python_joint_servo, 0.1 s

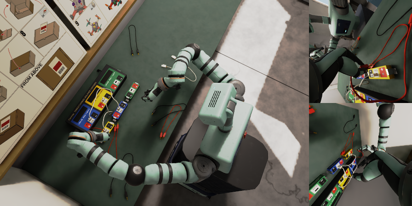R joints 105 42 -43 112 -138 94 140, 519 41 213, 64 0 -77, 0 100 0, 10, tips 12 23 105, 13 56 106, 6 36 62. L joints 116 65 -101 49 -73 132 -13, 608 292 107, 22 -36 -90, 84 54 -1, 1, tips 13 -30 104, 13 -49 106, 6 -38 53. Torso joints 119. Base. Camera 323 490 1333, 11 -36 -93, -88 -47 8
right.servo_j([1.841, 0.736, -0.749, 1.946, -2.414, 1.641, 2.443])
right.gripper.move(0.010)
right.move_thumb(0.012, 0.023, 0.105)
right.move_index(0.013, 0.056, 0.106)
right.move_middle(0.006, 0.036, 0.062)
left.servo_j([2.017, 1.130, -1.755, 0.848, -1.282, 2.307, -0.234])
left.gripper.move(0.001)
left.move_thumb(0.013, -0.030, 0.104)
left.move_index(0.013, -0.049, 0.106)
left.move_middle(0.006, -0.038, 0.053)
torso.move(0.119)
base.move(0.000, 0.000, 0.000)

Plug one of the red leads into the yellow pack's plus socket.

right.gripper.move(0.011)
right.move_middle(0.005, 0.036, 0.062)
left.servo_j([1.938, 1.182, -1.657, 0.880, -1.151, 2.151, -0.181])
left.gripper.move(0.000)
left.move_thumb(0.014, -0.047, 0.097)
left.move_index(0.016, -0.031, 0.099)
